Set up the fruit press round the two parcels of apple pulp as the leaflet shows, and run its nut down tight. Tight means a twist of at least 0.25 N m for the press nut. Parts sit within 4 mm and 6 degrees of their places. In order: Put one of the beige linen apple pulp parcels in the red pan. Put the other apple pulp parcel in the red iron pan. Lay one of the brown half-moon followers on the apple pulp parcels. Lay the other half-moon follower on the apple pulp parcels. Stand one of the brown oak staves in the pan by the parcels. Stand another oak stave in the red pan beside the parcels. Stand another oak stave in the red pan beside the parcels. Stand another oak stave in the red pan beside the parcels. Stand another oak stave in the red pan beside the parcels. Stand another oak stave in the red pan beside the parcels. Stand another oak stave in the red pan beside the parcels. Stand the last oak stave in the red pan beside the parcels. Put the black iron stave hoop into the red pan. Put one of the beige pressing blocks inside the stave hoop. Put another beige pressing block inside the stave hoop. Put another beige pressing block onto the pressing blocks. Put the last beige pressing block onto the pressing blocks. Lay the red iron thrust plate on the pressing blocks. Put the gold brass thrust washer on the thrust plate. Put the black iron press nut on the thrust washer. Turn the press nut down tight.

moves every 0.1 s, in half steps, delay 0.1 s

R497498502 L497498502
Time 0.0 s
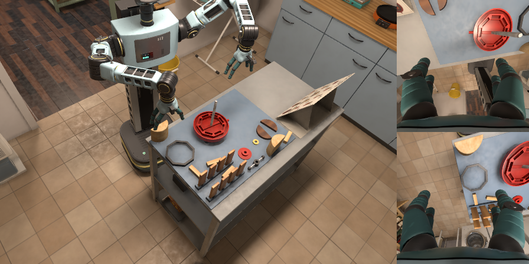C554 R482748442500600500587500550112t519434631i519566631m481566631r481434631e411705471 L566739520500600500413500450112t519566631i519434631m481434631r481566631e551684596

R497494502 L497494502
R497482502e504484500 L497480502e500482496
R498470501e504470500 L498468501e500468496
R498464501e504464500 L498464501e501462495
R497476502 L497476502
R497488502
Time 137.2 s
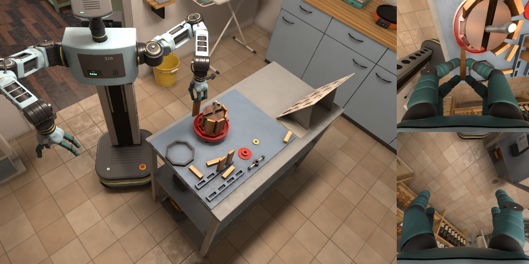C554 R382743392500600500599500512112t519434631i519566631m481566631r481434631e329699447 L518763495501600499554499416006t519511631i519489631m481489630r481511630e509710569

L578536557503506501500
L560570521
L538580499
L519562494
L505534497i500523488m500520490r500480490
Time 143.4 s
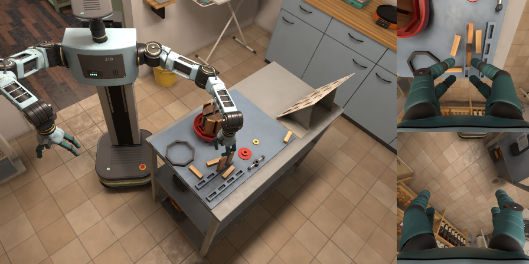C554 R382743392500600500599500512112t519434631i519566631m481566631r481434631e329699447 L548779425498600501566502425026t519521631i519479631m481479631r481521631e523732498

L504534495
hold
hold
hold
L496518500
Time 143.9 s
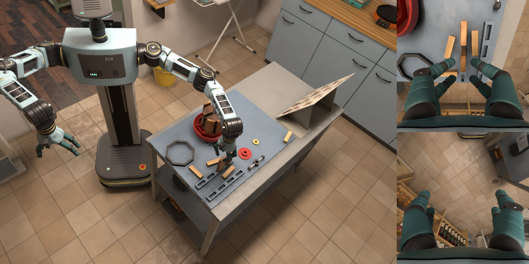C554 R382743392500600500599500512112t519434631i519566631m481566631r481434631e329699447 L549785423500600500567500426026t519521631i519479631m481479631r481521631e521734495

L496534500
L497542502
L498536501
L498522501497502499500
hold
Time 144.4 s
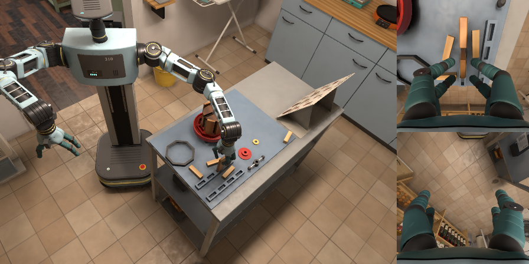C554 R382743392500600500599500512112t519434631i519566631m481566631r481434631e329699447 L549791423500600500567500426026t519521631i519479631m481479631r481521631e521736494

hold
L498498504500500500500
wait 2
Lt500496500i500505500m500504500r500496500
hold
Lt500496500m500504500r500496500
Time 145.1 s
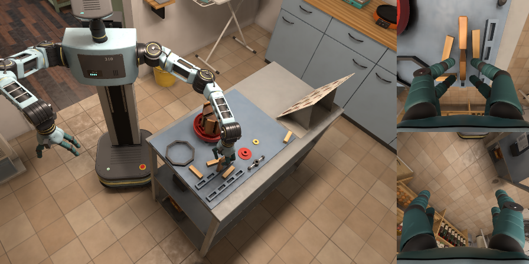C554 R382743392500600500599500512112t519434631i519566631m481566631r481434631e329699447 L549792423500600500566500425025t519520631i519479631m481479631r481520631e521737495

Lt500496500i500505500m500504500r500496500
Lt500496500i500505500m500504500r500496500
Lt500496500i500505500m500504500r500496500
Lt500496500i500505500m500504500r500496500
Lt500496500i500505500m500504500r500496500
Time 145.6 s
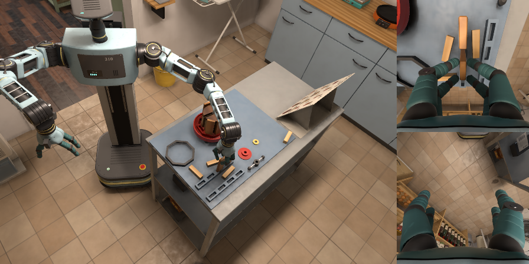C554 R382743392500600500599500512112t519434631i519566631m481566631r481434631e329699447 L549792423500600500566500425011t519514631i519487631m481485631r481514631e521737495

Lt500501500i500499500m500504500r500498500
Lt500497498i500506497m500505498r500495498
Lt500491496i500515493m500513494r500487494
Lt500485494i500522489m500520490r500479490
L497488502t500486494i500522489m500520489r500479489
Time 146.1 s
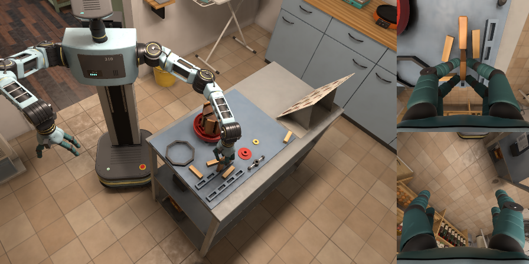C554 R382743392500600500599500512112t519434631i519566631m481566631r481434631e329699447 L549792423500600500566500425007t519512630i519489631m481488631r481512631e521737495

L497470502
L496446505500498500500
L493420511500496500500
L478416533500490500500m500520490
L454426568500482500500
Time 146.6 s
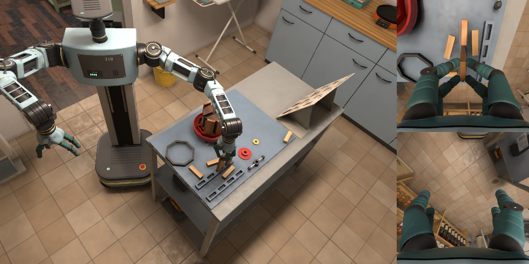C554 R382743392500600500599500512112t519434631i519566631m481566631r481434631e329699447 L549783424500600500567500426006t519511630i519489631m481489630r481511630e521734495

L431450601500476500500
L416470624501470502500
L410482632501466502500
L407488636502464503500
L409492635503462505500
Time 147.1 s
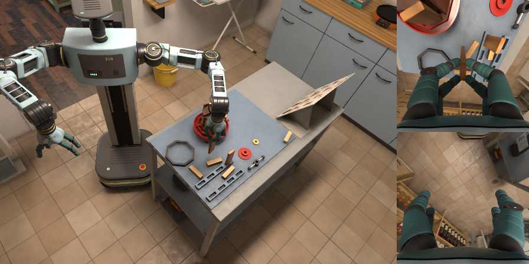C554 R382743393500600500599500512112t519434631i519566631m481566631r481434631e329699447 L535775445502600498580497441006t519511630i519489631m481489630r481511630e528727519

L410492637503462505500
L418490639503462505500e462438627
L433488644503464505500e446444632
L463484645502468503500e430452632
L502480644502472503500e417460628
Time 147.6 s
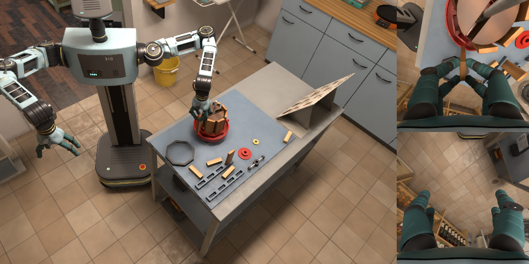C554 R382743392500600500599500512112t519434631i519566631m481566631r481434631e329699447 L519773474502600499593498464006t519511630i519489631m481489630r481511630e522713548

L526492619502480503500
L530518577502488503500
L522532538
L511526512
hold
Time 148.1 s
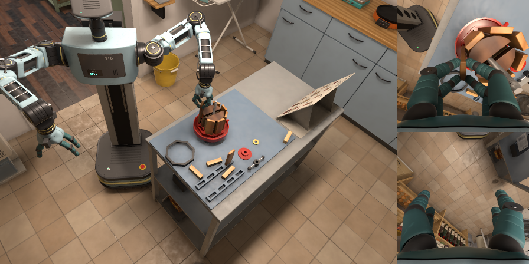C554 R382743393500600500599500512112t519434631i519566631m481566631r481434631e330699447 L523775492500600499597500475006t519511630i519489631m481489630r481511630e510708567

hold
hold
hold
L498498504
L499500503
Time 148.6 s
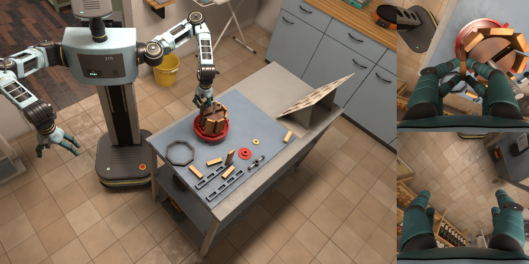C554 R382743392500600500599500512112t519434631i519566631m481566631r481434631e329699447 L524775493500600500597500475006t519511630i519489631m481489630r481511630e510707567

L498504501
L497506502498502501500
L497508502
L498510504
L499512503500500500500
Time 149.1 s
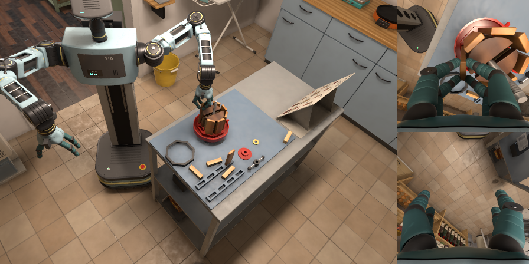C554 R382743392500600500599500512112t519434631i519566631m481566631r481434631e329699447 L524777493500600499597500474006t519511630i519489631m481489630r481511630e509707567

L498512501
L498512501
L497512502
L497512502
L497512502
